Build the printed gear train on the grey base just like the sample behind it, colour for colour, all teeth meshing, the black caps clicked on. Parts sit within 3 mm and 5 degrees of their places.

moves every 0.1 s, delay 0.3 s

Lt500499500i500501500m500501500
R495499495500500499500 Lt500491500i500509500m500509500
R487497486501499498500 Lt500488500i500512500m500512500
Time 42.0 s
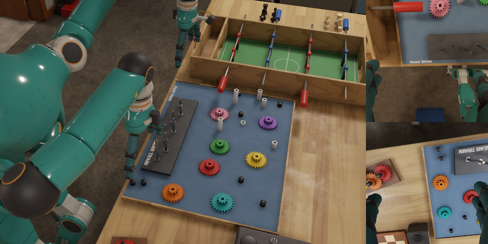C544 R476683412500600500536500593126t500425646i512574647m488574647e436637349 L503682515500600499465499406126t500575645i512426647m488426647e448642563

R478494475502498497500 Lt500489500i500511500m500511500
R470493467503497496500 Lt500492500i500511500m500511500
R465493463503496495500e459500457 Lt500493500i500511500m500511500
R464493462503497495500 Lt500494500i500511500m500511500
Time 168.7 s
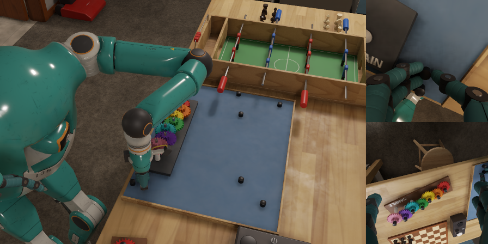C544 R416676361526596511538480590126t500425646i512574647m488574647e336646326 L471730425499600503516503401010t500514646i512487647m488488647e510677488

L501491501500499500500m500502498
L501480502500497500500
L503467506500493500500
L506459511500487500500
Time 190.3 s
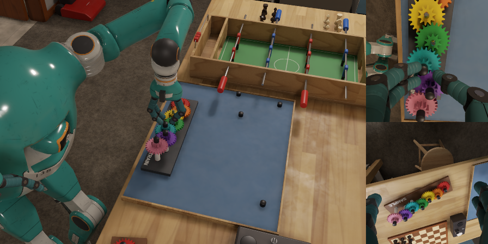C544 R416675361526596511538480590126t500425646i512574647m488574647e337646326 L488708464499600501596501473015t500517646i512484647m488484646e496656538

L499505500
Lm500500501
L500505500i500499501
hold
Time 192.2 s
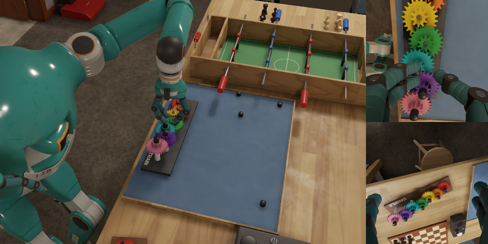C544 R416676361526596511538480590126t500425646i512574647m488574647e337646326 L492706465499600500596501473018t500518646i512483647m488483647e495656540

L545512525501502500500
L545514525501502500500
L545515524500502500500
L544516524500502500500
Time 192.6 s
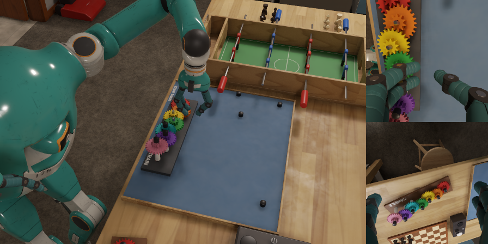C544 R416675361526596511538480590126t500425646i512574647m488574647e336646326 L510708475498600500596502471019t500519646i512483647m488482647e490654546

L544516524500502500500
L543517523500502500500e506504494
L541518522501502500500e508506492
L533515517
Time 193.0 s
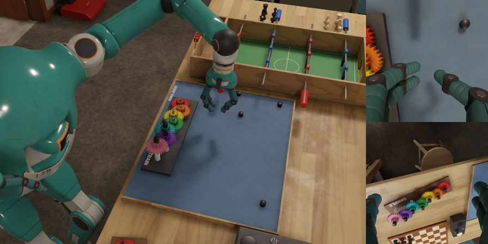C544 R416676361526596511538480590126t500425646i512574647m488574647e336646326 L530715485497600500595503467019t500519646i512483647m488482647e489656547

L523514513
L514510508500501499500
L508506504
L503503501
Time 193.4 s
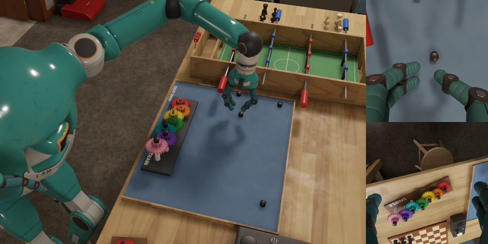C544 R416676361526596511538480590126t500425646i512574647m488574647e337646326 L547723495496600501594504465019t500519646i512483647m488482647e493660544

L501501500
hold
hold
L500506500
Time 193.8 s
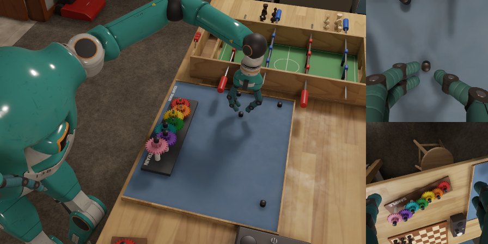C544 R416675361526596511538480590126t500425646i512574647m488574647e337646326 L549724496496600501593504464019t500519646i512483647m488482647e494660543

L500512501
L500513501
L501510500
L500507500
L500504499
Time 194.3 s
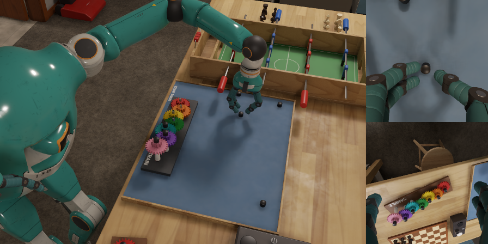C544 R416676361526596511538480590126t500425646i512574647m488574647e337646326 L549727496497600501593504465019t500519646i512483647m488482647e494661543

L500502499
hold
hold
Lt500495500i500505500m500504500
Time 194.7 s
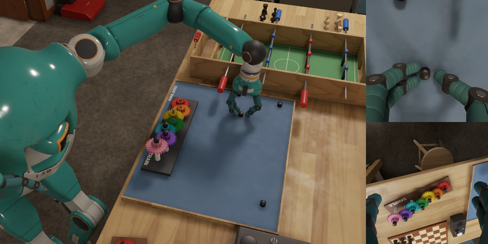C544 R416676361526596511538480590126t500425646i512574647m488574647e337646326 L549730496497600501593504465019t500519646i512483647m488482647e494662543

Lm500505500
Lt500494500i500506500
Lt500494500i500506500m500505500
Lt500495500i500506500m500505500
Lt500499500i500501500m500501500
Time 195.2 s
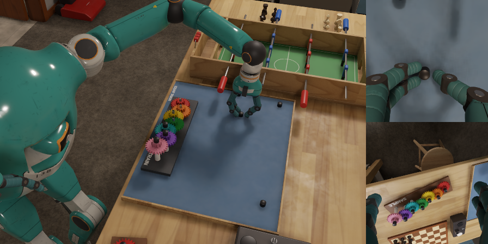C544 R416676361526596511538480590126t500425646i512574647m488574647e337646326 L549731496497600501593503465013t500515646i512486647m488485647e494662543

Lt500496498i500503498m500502499
hold
L499499500t500494497i500505498m500504498
L496491499t500495498
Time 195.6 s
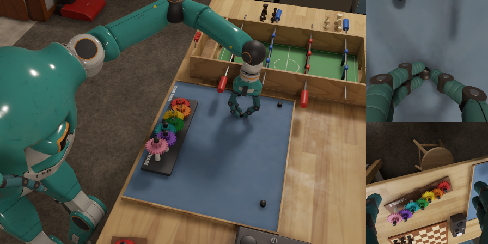C544 R416676361526596511538480590126t500425646i512574647m488574647e337646326 L549730496497600501593503465008t500513647i512489648m488488647e494662543

L491483496500499500500
L478479491
L466478487500498501500
L459480484
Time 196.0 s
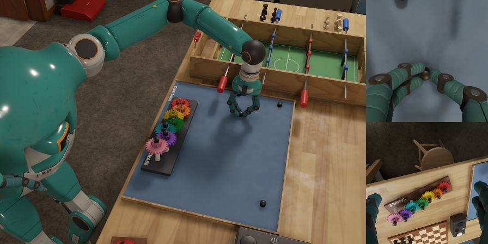C544 R416676361526596511538480590126t500425646i512574647m488574647e337646326 L548729495497600501593503465006t500512646i512489647m488488647e494661543

L457482482500498500500
L457483482500498500500
L457484482500498501500
L456485482
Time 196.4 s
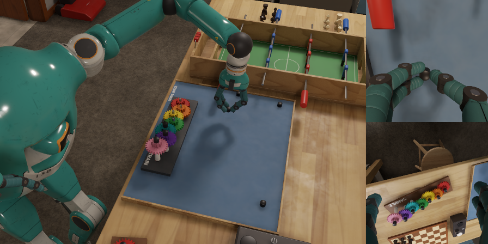C544 R416676361526596511538480590126t500425646i512574647m488574647e337646326 L535720490496600501594504467006t500512646i512489647m488488646e489656547

L456487482500498501500
L457488482
L459490483500498501500
L467495487
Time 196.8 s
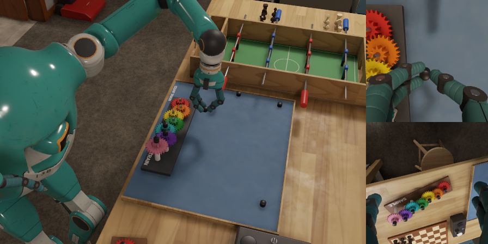C544 R416676361526596511538480590126t500425646i512574647m488574647e337646326 L515712482497600501595503469006t500512646i512489647m488488646e486653550

L476499490
L486502493
L492503496
hold
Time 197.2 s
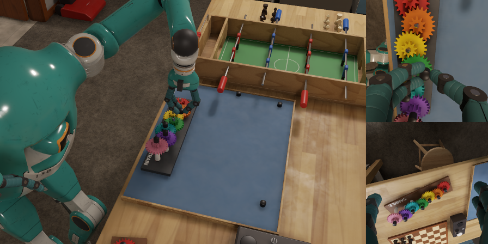C544 R416676361526596511538480590126t500425646i512574647m488574647e337646326 L498708476497600501596504472006t500512646i512489647m488488646e487652549

L499500500
L500500500499499500500
hold
hold
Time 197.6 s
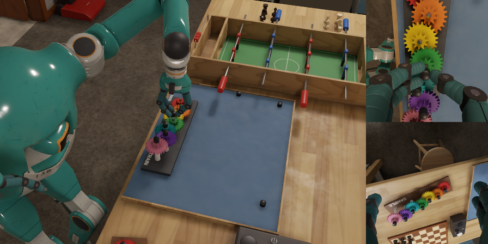C544 R416676361526596511538480590126t500425646i512574647m488574647e337646326 L493709474496600501596504472006t500512646i512489647m488488646e488653548

L500503500501500501500
L500507500502500501500
L501509500
L501508500
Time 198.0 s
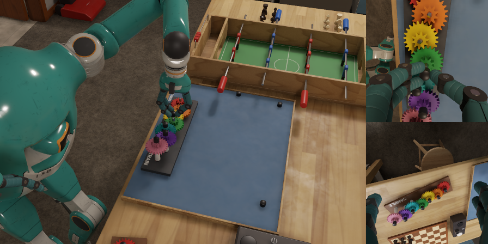C544 R416676361526596511538480590126t500425646i512574647m488574647e337646326 L493709474496600500596504473006t500512646i512489647m488488646e487653548

L500506500
L500505500t500496499i500503499m500503499
Lt500499500i500501500m500501500
Lt500501500i500499500m500499500
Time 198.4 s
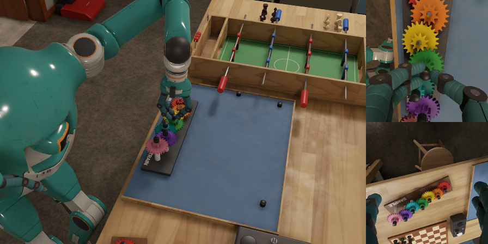C544 R416676361526596511538480590126t500425646i512574647m488574647e337646326 L494712474495600502596505473006t500512646i512489647m488488646e489654547

Lt500502500i500498500m500498500
L500500500t500503500i500497500m500496500
Lt500504500i500496500m500496500
Lm500497500
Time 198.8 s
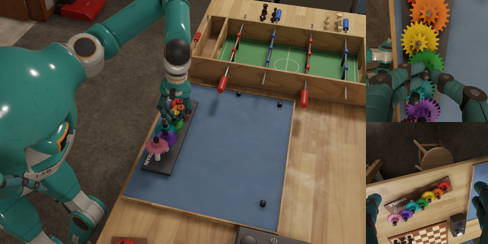C544 R416676361526596511538480590126t500425646i512574647m488574647e337646326 L493714474495600502596505473008t500513646i512488647m488487647e489654547

Lm500500499
L500499500m500501500
L500493500499500499500t500500499
L500488500499500498500
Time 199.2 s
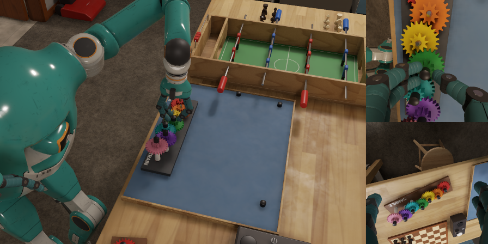C544 R416676361526596511538480590126t500425646i512574647m488574647e337646326 L493714474495600502596505473016t500517646i512484647m488483647e489654547

L504491499499500497500i500500499
L508498497499500497500
L507503498
L503504499
